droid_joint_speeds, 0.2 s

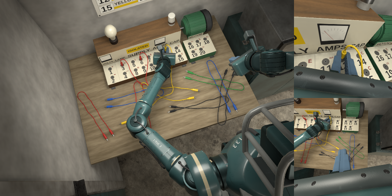R joints 150 25 -105 109 -67 75 63, 400 -41 1260, 53 8 -84, 26 -96 8, 0. L joints 72 30 -87 72 -141 28 47, 709 116 937, 79 -33 -51, -38 -92 1, 11. Torso joints 411. Base. Camera 80 329 2051, 34 -3 -94, -30 -95 -8

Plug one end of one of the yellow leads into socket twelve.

[0.00, 0.00, 0.00, 0.00, 0.00, 0.00, 0.00, 1.00, -0.06, -0.02, 0.02, -0.05, -0.06, -0.04, 0.01, 0.95, 0.000, 0.000, 0.000, 0.00]
